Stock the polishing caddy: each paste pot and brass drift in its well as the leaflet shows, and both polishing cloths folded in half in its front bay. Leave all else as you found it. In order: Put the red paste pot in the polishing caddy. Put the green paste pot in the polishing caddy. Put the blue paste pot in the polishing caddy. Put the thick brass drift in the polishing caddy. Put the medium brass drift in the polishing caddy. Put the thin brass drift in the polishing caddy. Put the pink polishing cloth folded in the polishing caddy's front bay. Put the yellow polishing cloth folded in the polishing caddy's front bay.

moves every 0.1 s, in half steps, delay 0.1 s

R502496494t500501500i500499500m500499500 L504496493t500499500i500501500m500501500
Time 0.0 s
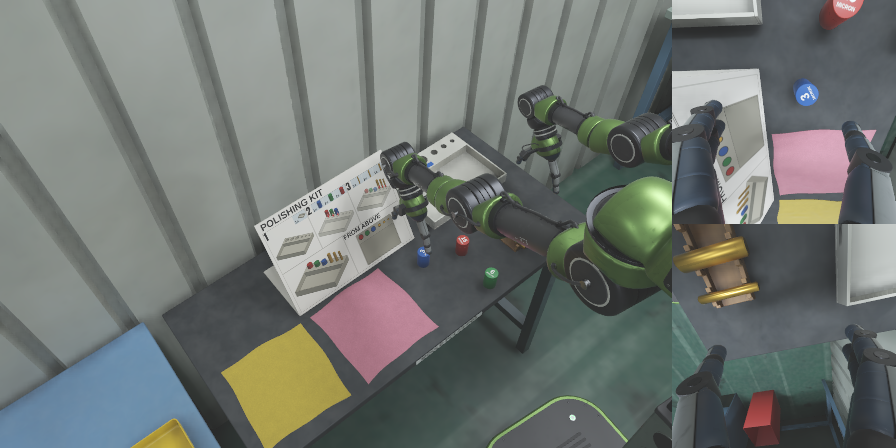C552 R626841554500600500450500587126t500425646i512574647m488574647e655755497 L529838503500600500550500413126t500575645i512426647m488426647e557745448

R501496498502506501500t500509500i500491500m500491500 L503492490501508496500t500491500i500509500m500509500e499504497
R497498503506514500500t500512500i500488500m500488500 L502490488505520491500t500488500i500512500m500512500e499514491
R496498505507526498500t500511499i500489499m500489499 L496486484509536484500t500489500i500511500m500511500e498526480
R497498501508538496500t500510499i500490499m500490499 L493484481513550477500t500489500i500511500m500511500e492524479
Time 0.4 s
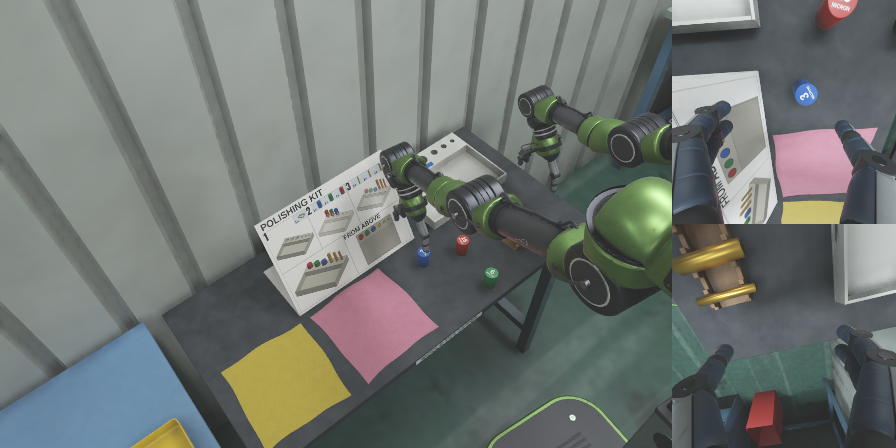C552 R625841555500600501454499589110t500435646i512563647m488563647e655755497 L529837503503600501545500411111t500565646i512436647m488436647e557746448

R499496497506548494500t500511500i500489500m500489500 L491480482519560472500t500489500i500511500m500511500
R500496494505556491500t500512500i500488500m500488500 L489480482522564469500t500489500i500511500m500511500
R500494492503562490500t500512500i500488500m500488500 L484478483525566468500t500497500i500499500m500499500
R502494492503566490500t500512500i500488500m500488500 L483476482526564468500t500491500i500507500m500507500
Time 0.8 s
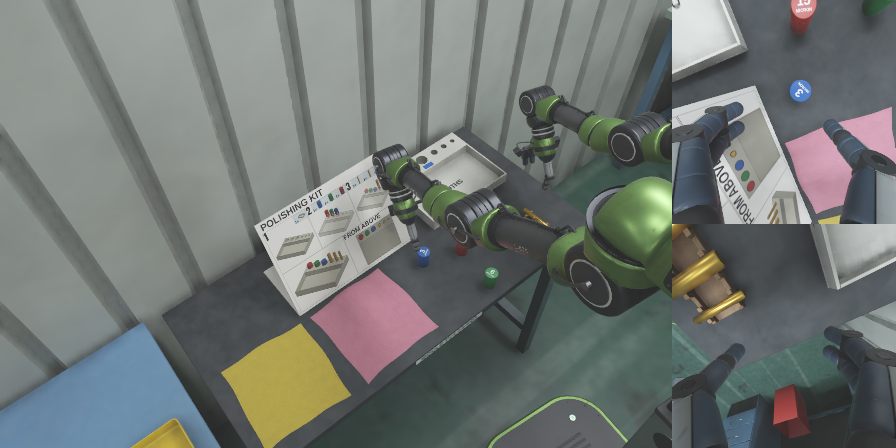C552 R625841555505600504477497597083t500449645i512549647m488549647e656755497 L527835501518598508516505401086t500552646i512449647m488449647e556751443

R502494492505568491500t500512500i500488500m500488500 L481474481530564470500t500497500i500504500m500504500
R502494492505568491500t500504500i500497500m500497500 L479470479534564471500t500496500i500504500m500504500
R501494490505568491500t500514498i500489499m500489499 L480468477535566473500t500495500i500504500m500504500
R501492490504568493500t500502500i500498500m500498500 L479464473536566478500t500483498i500512499m500512499
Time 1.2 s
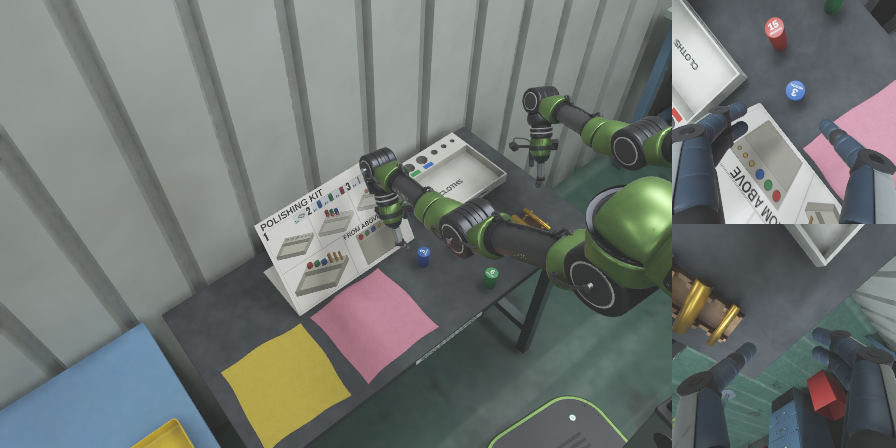C552 R625841555511599504508496600061t500460645i512539647m488539647e657757496 L525832499536593513488518402079t500548646i512452647m488452647e553754439

R502492488506568494500t500514498i500489499m500489499 L480458469536566484500t500496500i500503500m500503500
R501490490506568494500t500498501i500500501m500500501 L480452464537568488500t500506500i500498500m500498500
R502488486508568496500i500501500m500501500 L481446459537568497500i500495500m500495500
R502484486509568497500 L483440455534570504500
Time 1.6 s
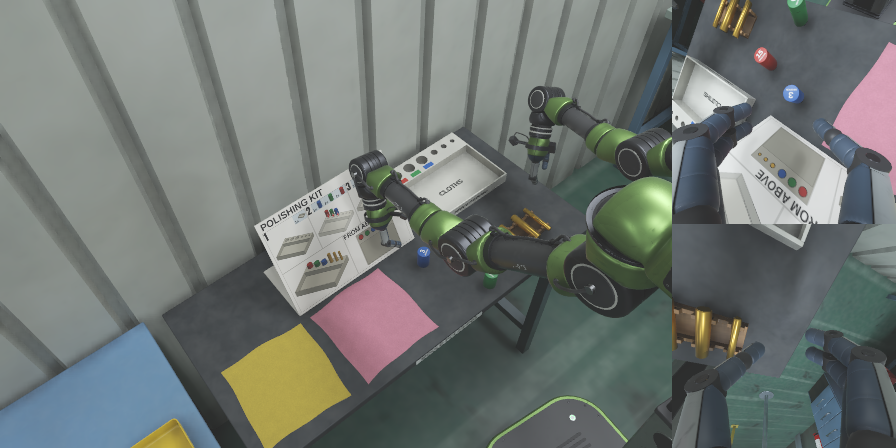C552 R625840554516599501547491588046t500468645i512532647m488532647e661763492 L521825495551585515455541421070t500544646i512456647m488456647e552760432

R504480480511568499500 L486434450528570511500
R508472475510568501500 L490428445524572518500
R513460466511566505500 L491426441518572524500
R515446457511564512500 L494422438512572529500
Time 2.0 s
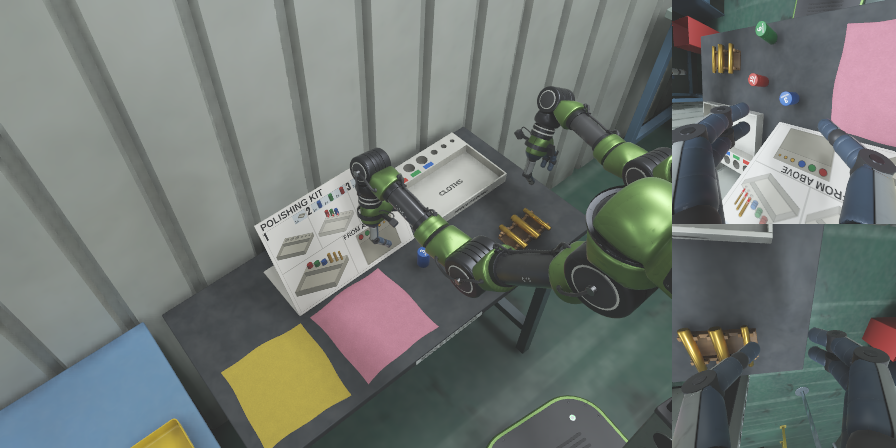C552 R625837551518598500575486565053t500464646i512534646m488534646e665771485 L518815488551586509428548450075t500547646i512454647m488454647e556769425

R522428444510562516500 L497420436506570533500
R525412432508560521500 L498416432504570535500
R529402425506558521500 L497412428503568537500
R530398423504560520500 L496408424503568539500
